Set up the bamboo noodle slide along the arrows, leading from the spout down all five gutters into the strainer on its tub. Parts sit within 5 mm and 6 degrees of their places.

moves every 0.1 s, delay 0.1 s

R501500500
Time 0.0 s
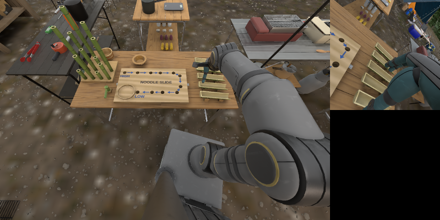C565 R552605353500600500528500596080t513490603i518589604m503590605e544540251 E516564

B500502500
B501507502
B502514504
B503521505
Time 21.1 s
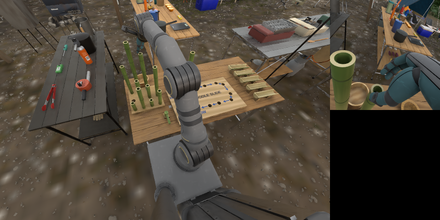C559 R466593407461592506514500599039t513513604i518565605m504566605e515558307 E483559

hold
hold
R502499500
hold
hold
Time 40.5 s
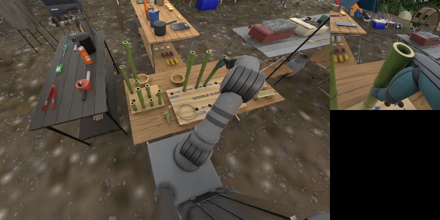C559 R591622408462584539557488581021t513522604i518554606m504555605e557560305 E483559

hold
R498504501502500499500
R498507501503501498500
R498509500
R499507500
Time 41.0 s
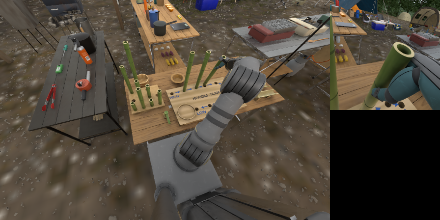C559 R591624408463584541557486581021t513522604i518554606m504555605e557560305 E483559

R499505500497500498500
R499502501494500498500
R499501502494500498500
R499502502
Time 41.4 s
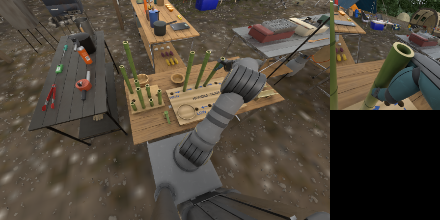C559 R590626408465585539557486581021t513522604i518554606m504555605e557560306 E483559

R499502506497500499500
R497500511495500498500
R495498516493500497500
R493499518491500497500
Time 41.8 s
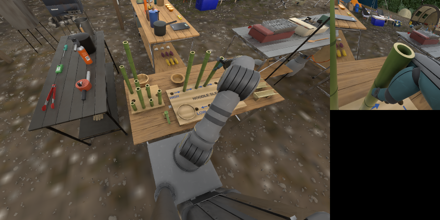C559 R590626410466587535557490582021t513522604i518554606m504555605e555561309 E483559

R494500518492500497500
R495503517493500498500
R497507511495500498500
R498511506
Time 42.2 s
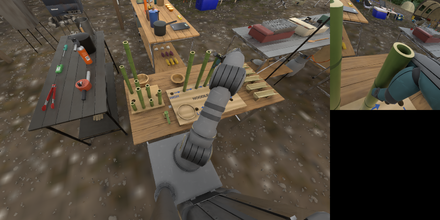C559 R588627415469591527557495582021t513522604i518554606m504555605e551565315 E483559

R499511502
R499509500
R500505500
hold
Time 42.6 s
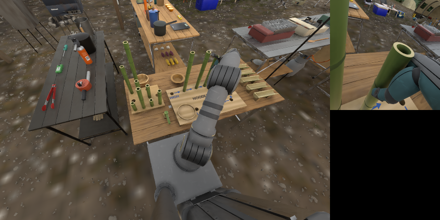C559 R588630417470592524557497582021t513522604i518554606m504555605e551568318 E483559

hold
hold
Rt500508498i500494498m500497499
Rt500499500i500499500m500499500
Ri500501500m500501500
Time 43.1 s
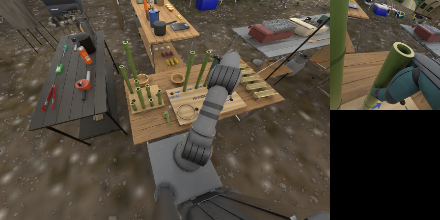C559 R588631417470592524557497582021t513521604i518554606m504555605e551568318 E483559

Rt500499500i500502500m500502500
Rt500499500i500503500m500503500
Rt500498500i500503500m500503500
Rt500492500i500510500m500508500
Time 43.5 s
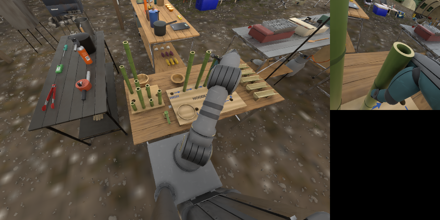C559 R588631417470592524557497582026t513519604i518557606m504558605e551568318 E483559

Rt500494500i500508500
hold
hold
hold
hold
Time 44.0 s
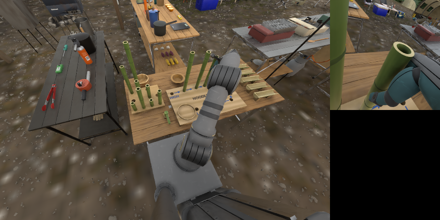C559 R588631417470592524557497582040t513513604i518566606m504565605e551568318 E483559

hold
hold
R501490499
R502480498
R502468498
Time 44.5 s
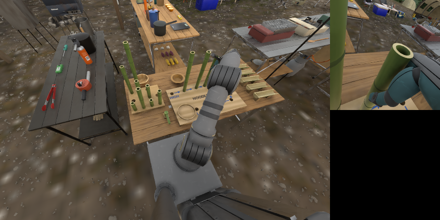C559 R588629417470592524557497582040t513513604i518566606m504565605e551567317 E483559

R500463500
R495466505500499500500
R489472511500498500500
R479480521499496499500
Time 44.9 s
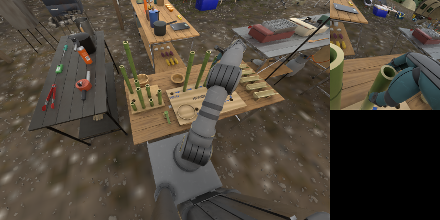C559 R588619417470592524556497583040t513513604i518566606m504565605e550565316 E483559

R470485530498494498500
R463490533498492498500
R458494530498491497500
R450496521499490497500
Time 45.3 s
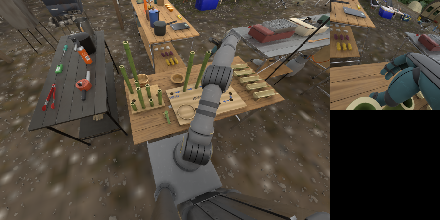C559 R578613426470593520550498587040t513513604i518566606m504565605e548570321 E483559

R443497511499489497500
R437496501498489497500
R434494493498489496500
R433494487498489496500
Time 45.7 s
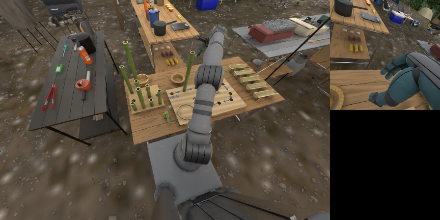C559 R559612430471595514539498592040t513513604i518566606m504565605e542571323 E483559

R434494482498488496500
R436498478498488496500
R438504475498488496500
R442513471499489496500
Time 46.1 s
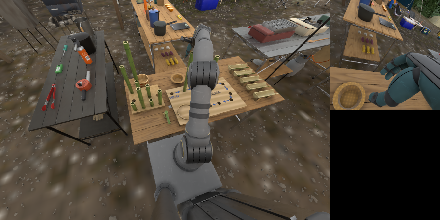C559 R536611423475596509526498597040t513513604i518566606m504565605e532563317 E483559

R447520468499489496500
R454525468499490497500
R461526471499491497500
R470522477499493498500
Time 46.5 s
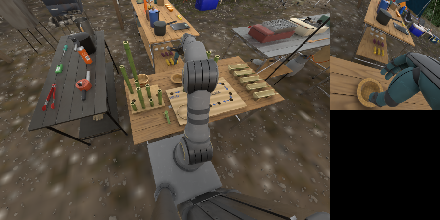C559 R519618413478597505513498599040t513513604i518566606m504565605e527556308 E483559

R478517483499495498500
R487510490499497499500
hold
hold
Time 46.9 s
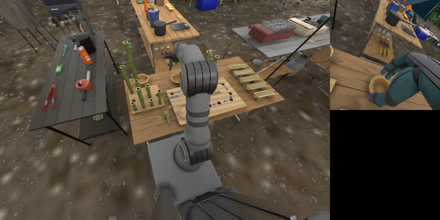C559 R511623407480598503508498600040t513513604i518566606m504565605e525554305 E483559

hold
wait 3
R502500500
hold
hold
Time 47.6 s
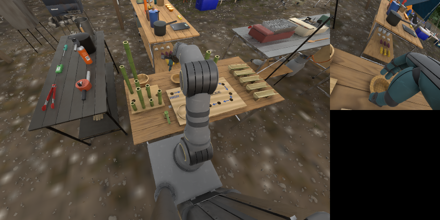C559 R511623407480598503507499600040t513513604i518566606m504565605e525554305 E483559

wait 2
R500498500
R500492500e500492500
R500483501e500483500
R501474501e500475500
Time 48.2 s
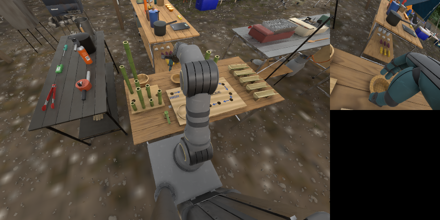C559 R512623407480598503507499600040t513513604i518566606m504565605e525554305 E483559

R501468501e500472499
R500468500e500472499
R500470500e500473499
R500473500e500474500
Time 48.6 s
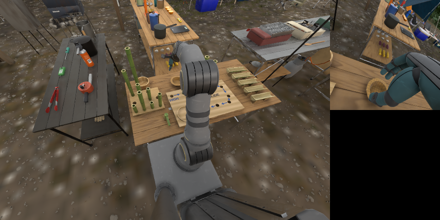C558 R507620411480598503506498600040t513513604i518566606m504565605e522553308 E483559

R501474500e500474500
R501477500e500474501
R500483500e500478502
hold
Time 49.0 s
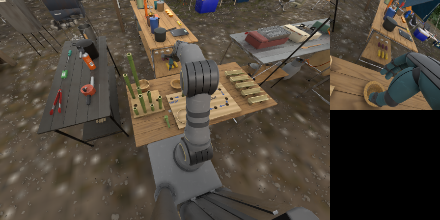C559 R510621407480598503509498600040t513513604i518566606m504565605e522552304 E483559

hold
hold
hold
R492499496500498499500
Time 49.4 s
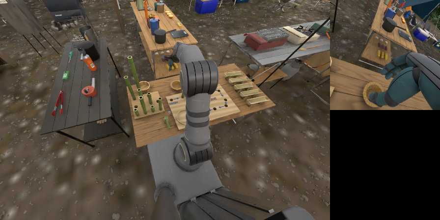C559 R506621408480598503507499600040t513513604i518566606m504565605e520552306 E483559

R483499491500497499500
R470499484500495498500
R460498479500494498500
R451497474499492497500
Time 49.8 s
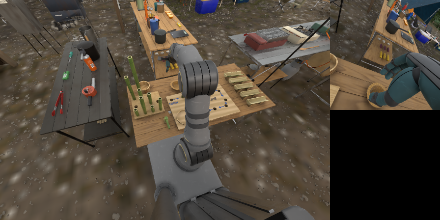C559 R501621406481598502505498600040t513513604i518566606m504565605e519551304 E483559

R444497472499491497500
R441497470500490496500
R440498470500490496500
R440498470500490496500
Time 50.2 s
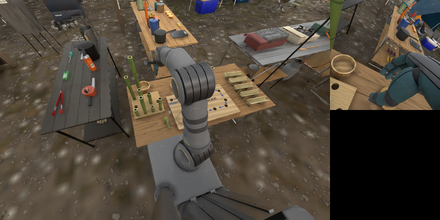C559 R481620395485599500493499600040t513513604i518566606m504565605e514549299 E483559

R440498471500490496500
R439498473500490497500
R439498475500490497500
R441498481500490497500
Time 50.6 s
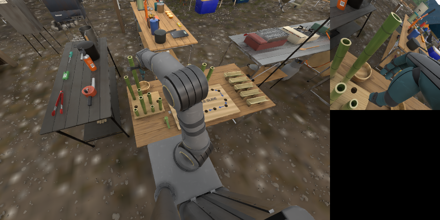C559 R461619385490599499481499598040t513513604i518566606m504565605e509549295 E483559

R445498489500491496500
R452499501501491497500
R458500513501491497500
R463502527501491497500
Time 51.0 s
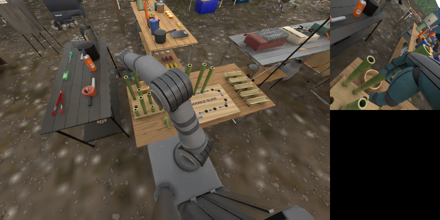C559 R442619384495600499471500596040t513513604i518566606m504565605e501552299 E483559

R468505537501491497500
R475510539501491497500
R481515535501492498500
R489518526501493499500
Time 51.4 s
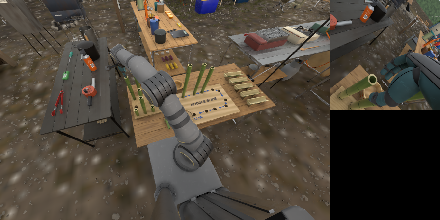C559 R431621395499600499461501592040t513513604i518566606m504565605e493563310 E483559

R494519516501495499500
R498513508
R500507503
hold
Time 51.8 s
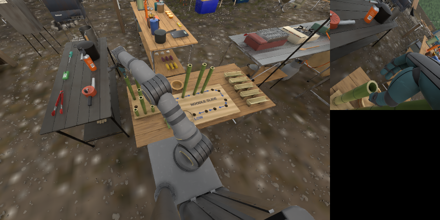C559 R429627401501600500456501590040t513513604i518566606m504565605e490572317 E483559

hold
hold
hold
R501511500
R501524500500501501500
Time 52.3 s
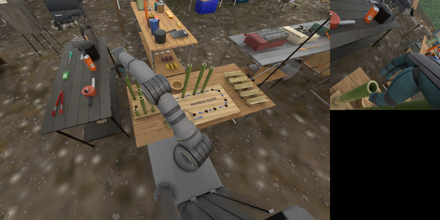C559 R428627401501600500456500590040t513513604i518566606m504565605e490572317 E483559

R501538501
R501544501
R501539501
R501530500
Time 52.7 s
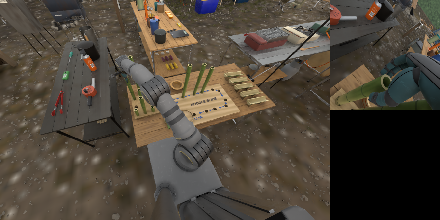C559 R428639401500600500457500590040t513513604i518566606m504565605e489574318 E483559

R501517500
hold
hold
R501499500t500503500i500496499m500498500
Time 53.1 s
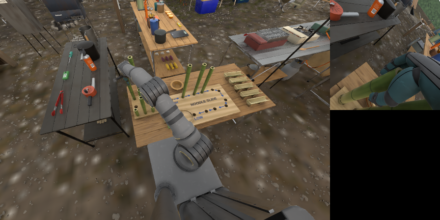C559 R428646401500600500457500590040t513513604i518566606m504565605e488577318 E483559

Rt500505500i500494499m500495500
Rt499505500
Rt499505500i500496500m500495500
Rt500504500i500496500m500496500
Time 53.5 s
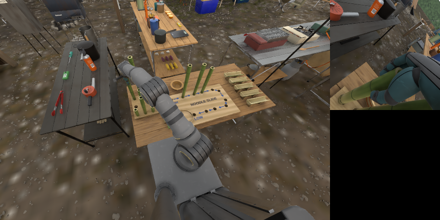C559 R428645401500600500457500590031t513517604i518560605m504561605e488577318 E483559

Rt500504500m500496500
Rt500504500i500496500m500496500
Rt500504500m500496500
Rt500499500i500501500m500495500
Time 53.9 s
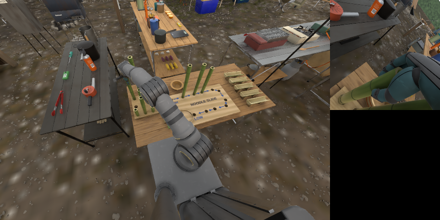C559 R428645401500600500457500590024t513520605i518557605m504557605e488577318 E483559

Rt500505499i500499500m500499500
Rt501511497i499495499m500499499
Rt501514496i499493498m500499498
Rt500510498i499495499m500497499
